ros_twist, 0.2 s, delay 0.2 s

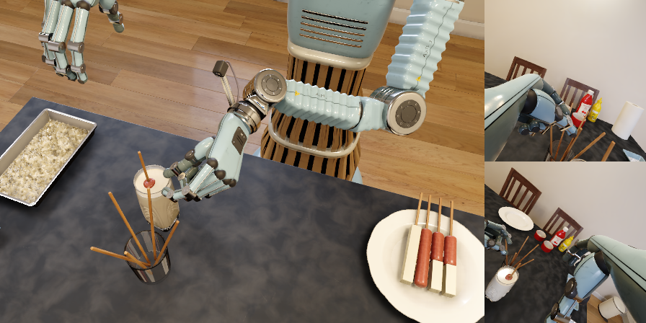R 498 -338 374, 0 0 -100, 100 0 0, 108, tips 16 23 126, 25 155 127, 7 155 127, -11 156 122, -28 156 103. L 616 -176 226, 41 -80 -44, -91 -36 -19, 6, tips 17 -67 128, 16 -109 128, 7 -71 81, -9 -63 71, -21 -61 62. Camera 947 61 804, -57 -19 -80, -32 95 0

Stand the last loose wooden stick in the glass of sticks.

right_twist: {linear: {x: 0.000, y: 0.000, z: 0.000}, angular: {x: 0.00, y: 0.00, z: 0.00}}
right_gripper: {position: 0.108}
right_thumb: {thumb_x: 0.000, thumb_y: 0.000, thumb_z: 0.000}
right_index: {index_x: 0.000, index_y: 0.000, index_z: 0.000}
right_middle: {middle_x: 0.000, middle_y: 0.000, middle_z: 0.000}
right_ring: {ring_x: 0.000, ring_y: 0.000, ring_z: 0.000}
right_little: {little_x: 0.000, little_y: 0.000, little_z: 0.000}
left_twist: {linear: {x: -0.153, y: 0.092, z: 0.068}, angular: {x: 0.00, y: 0.00, z: 0.00}}
left_gripper: {position: 0.003}
left_thumb: {thumb_x: 0.000, thumb_y: 0.000, thumb_z: 0.000}
left_index: {index_x: 0.000, index_y: 0.000, index_z: 0.000}
left_middle: {middle_x: 0.000, middle_y: 0.000, middle_z: 0.000}
left_ring: {ring_x: 0.000, ring_y: 0.000, ring_z: 0.000}
left_little: {little_x: 0.000, little_y: 0.000, little_z: 0.000}
